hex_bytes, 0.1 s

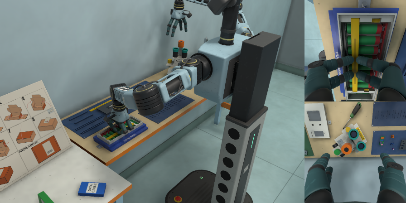R 167 584 1815, 0 100 0, -66 0 -75, 112, tips 19 -66 131, 19 66 131, -19 66 131, -19 -66 131. L -120 877 1190, 2 100 0, -76 1 66, 3, tips 18 9 109, 19 -10 109, -19 -10 109, -19 9 109. Base. Camera 901, 2 51 86, 100 -3 0

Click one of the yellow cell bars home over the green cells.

8008008008008008000008008008008008008008008008008008008007F882D7C5800800800F118008208078007D98078007D9807800827807800800800
